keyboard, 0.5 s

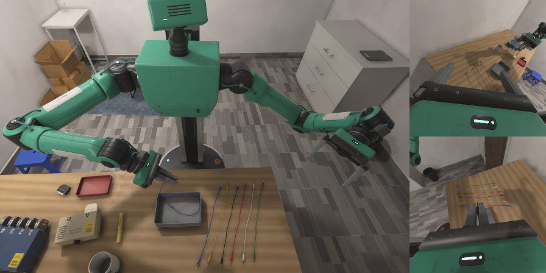R -105 613 311, 79 59 -14, -16 -1 -99, 7. L 372 520 301, -72 41 -56, -65 -11 75, 110. Camera 923, 0 77 64, 100 0 0

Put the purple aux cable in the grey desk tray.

R> d31 f45 w21 q10 j1 x7
